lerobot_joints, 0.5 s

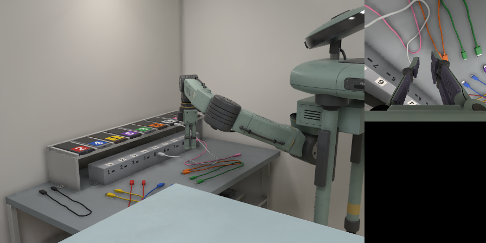R joints -70 113 79 103 -115 -94 -92, 682 114 101, 1 0 -100, -83 56 -1, 25. Torso joints 587. Base. Camera -376 1259 570, 67 -70 -23, -73 -69 -2
{"j1.pos": -70.0, "j2.pos": 112.9, "j3.pos": 79.2, "j4.pos": 102.6, "j5.pos": -114.5, "j6.pos": -94.4, "j7.pos": -91.6, "grip.pos": 21, "t1.pos": 587.1, "forward.pos": 0.0, "left.pos": 0.0, "turn_left.pos": 0.0}

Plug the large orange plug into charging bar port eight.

{"j1.pos": -81.0, "j2.pos": 109.8, "j3.pos": 82.5, "j4.pos": 108.1, "j5.pos": -111.4, "j6.pos": -90.6, "j7.pos": -98.7, "grip.pos": 21, "t1.pos": 587.2, "forward.pos": 0.2, "left.pos": 0.0, "turn_left.pos": 0.0}
